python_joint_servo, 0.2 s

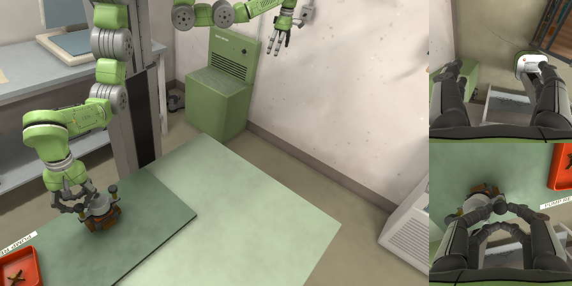R joints 64 12 9 95 114 155 169, 264 -577 122, 0 0 -100, -50 -87 0, 20, tips 18 -18 147, 18 18 147, -18 6 142, -18 -6 143. L joints 39 -8 90 36 107 163 157, 418 473 287, 0 0 -100, 0 -100 0, 126, tips 18 74 147, 18 -74 147, -18 -74 147, -18 74 147. Torso joints 816. Base. Camera 775 -781 745, -35 67 -65, 85 52 8
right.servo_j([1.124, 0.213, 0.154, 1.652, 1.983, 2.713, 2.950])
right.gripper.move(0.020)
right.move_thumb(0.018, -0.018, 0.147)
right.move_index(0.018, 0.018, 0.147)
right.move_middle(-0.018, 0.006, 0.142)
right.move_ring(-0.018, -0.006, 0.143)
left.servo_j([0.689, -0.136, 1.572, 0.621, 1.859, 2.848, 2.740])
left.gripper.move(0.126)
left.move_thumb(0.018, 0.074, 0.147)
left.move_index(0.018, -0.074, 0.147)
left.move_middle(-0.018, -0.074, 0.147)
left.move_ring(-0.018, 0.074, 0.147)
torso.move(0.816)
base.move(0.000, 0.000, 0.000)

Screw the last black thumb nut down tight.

right.servo_j([1.126, 0.210, 0.163, 1.647, 1.981, 2.713, 2.903])
right.move_thumb(0.018, -0.019, 0.147)
right.move_index(0.018, 0.019, 0.147)
right.move_middle(-0.018, 0.007, 0.142)
right.move_ring(-0.018, -0.007, 0.142)
